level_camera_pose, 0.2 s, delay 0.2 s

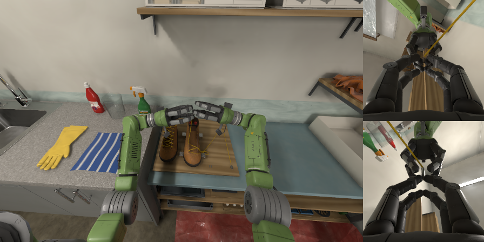R 66 339 458, -97 -22 13, -3 -41 -91, 1, tips 18 -9 146, 18 8 146, -18 4 147, -18 -7 146. L 39 356 451, 97 -22 7, 3 40 91, 14, tips 18 15 147, 18 -15 146, -18 -14 146, -18 15 146. Base. Camera 728, 0 67 74, 100 -1 0
R517585365403478513497459409001t500500500i500500500m500500500r500500500 L510589363597478507503540591014t500500500i500500500m500500500r500500500 B500500500

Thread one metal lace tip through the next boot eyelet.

R516585365403478513497459409000t500506497i500491496m500489495r500510496 L510589363597478507503540591006t500494499i500504500m500504500r500496500
